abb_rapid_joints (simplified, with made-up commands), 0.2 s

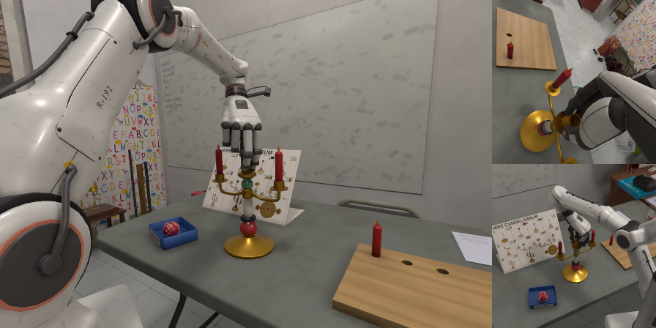R joints -36 31 65 -69 140 91, 543 277 264, 1 14 -99, -37 -92 -13, 21, tips 20 43 177, 34 85 178, 8 86 177, -14 61 80, -31 59 72. Torso joints 419. Base. Camera 127 -311 378, 57 81 -16, 81 -58 -3
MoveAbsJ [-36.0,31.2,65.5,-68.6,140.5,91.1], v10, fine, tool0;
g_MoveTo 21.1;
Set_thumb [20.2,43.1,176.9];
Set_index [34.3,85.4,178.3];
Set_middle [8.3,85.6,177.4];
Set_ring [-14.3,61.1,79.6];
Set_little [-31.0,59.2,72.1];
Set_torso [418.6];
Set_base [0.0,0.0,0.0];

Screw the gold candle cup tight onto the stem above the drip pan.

MoveAbsJ [-32.2,35.4,59.0,-67.3,153.2,103.6], v150, fine, tool0;
g_MoveTo 6.6;
Set_thumb [24.3,56.0,173.9];
Set_index [32.5,78.2,176.4];
Set_middle [9.1,80.5,175.6];
Set_ring [-14.6,60.8,79.7];
Set_little [-30.3,59.0,72.6];
